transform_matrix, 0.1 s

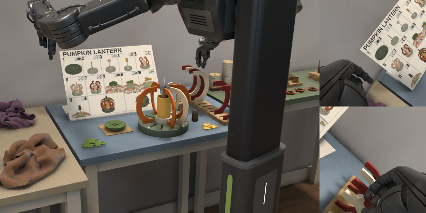R 441 -322 992, -1 0 -100, 97 -26 -1, 13, tips 13 27 105, 20 52 105, 5 52 105, -8 34 55, -18 33 50. L 574 333 1111, 0 0 -100, -82 57 0, 45, tips 13 0 104, 13 -79 105, 6 -37 62, -8 -34 55, -18 -32 50. Base. Camera -823 1020 1472, 71 -61 -35, -65 -76 1
right matrix: 0.261 0.965 -0.010 0.441 0.965 -0.261 0.002 -0.322 0.000 -0.010 -1.000 0.992; gripper: 0.013; thumb: 0.013 0.027 0.105; index: 0.020 0.052 0.105; middle: 0.005 0.052 0.105; ring: -0.008 0.034 0.055; little: -0.018 0.033 0.050
left matrix: -0.573 -0.820 0.001 0.574 -0.820 0.573 -0.002 0.333 0.001 -0.002 -1.000 1.111; gripper: 0.045; thumb: 0.013 0.000 0.104; index: 0.013 -0.079 0.105; middle: 0.006 -0.037 0.062; ring: -0.008 -0.034 0.055; little: -0.018 -0.032 0.050
base: 0.000 0.000 0.000

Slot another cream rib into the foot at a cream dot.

right matrix: 0.264 0.964 -0.009 0.441 0.964 -0.264 0.000 -0.323 -0.002 -0.008 -1.000 0.989; thumb: 0.012 0.027 0.105; index: 0.020 0.052 0.106; middle: 0.005 0.053 0.106; ring: -0.009 0.033 0.055; little: -0.018 0.033 0.049
left matrix: -0.573 -0.820 0.001 0.574 -0.820 0.573 -0.003 0.333 0.001 -0.003 -1.000 1.111; gripper: 0.046; middle: 0.006 -0.037 0.063; little: -0.017 -0.032 0.049
